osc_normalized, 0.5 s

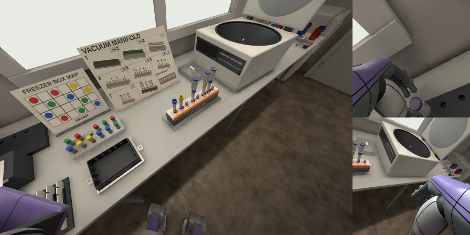R 358 -352 1114, 0 0 -100, 100 0 0, 96, tips 15 -12 123, 21 106 124, 4 106 125, -13 107 122. L 190 803 855, 0 0 -100, -52 -86 1, 35, tips 15 -22 124, 24 -72 125, 7 -72 125, -10 -41 66. Base. Head 12 54. Camera 174 15 1245, 57 12 -81, 21 -98 0

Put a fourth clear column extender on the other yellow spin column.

[0.000, 0.000, 0.000, 0.000, 0.000, 0.000, -1.00, 0.000, 0.000, 0.000, 0.000, 0.000, 0.000, 0.000, 0.000, 0.000, 0.000, 0.000, 0.000, -0.014, 0.028, -0.019, 0.000, 0.000, 0.000, 0.27, 0.000, 0.000, 0.000, 0.000, 0.000, 0.000, 0.000, 0.000, 0.000, 0.000, 0.000, 0.000, 0.000, 0.000, 0.000, 0.000, 0.000]
